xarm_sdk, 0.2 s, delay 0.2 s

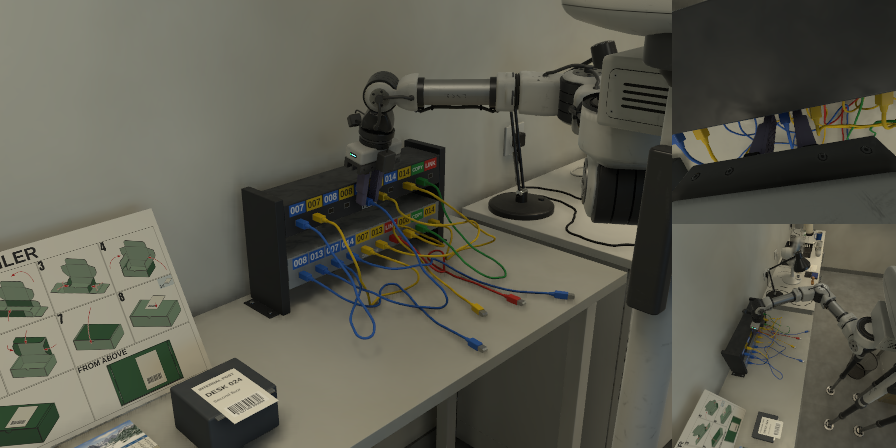R 824 -83 956, 20 1 -98, 2 -100 0, 24. Camera -183 848 1457, 71 -60 -38, -65 -76 -3
arm.set_servo_cartesian([823.9, -82.7, 956.0, -179.9, -11.6, 1.3])
arm.set_gripper_position(185)

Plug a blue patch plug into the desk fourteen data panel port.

arm.set_servo_cartesian([808.4, -84.4, 976.6, -179.9, -11.6, 1.4])
